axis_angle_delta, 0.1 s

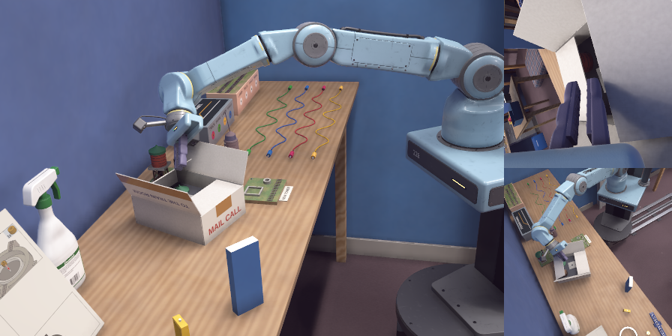R 797 -17 122, 22 75 -62, 40 -65 -65, 9. Base. Camera 928 1112 642, -23 -87 -44, -95 29 -8

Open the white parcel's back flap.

position: 0.2 0.6 0.8; rotation: -0.79 -0.51 0.34 13.5; gripper: 2.9
base: 0.0 0.0 0.0
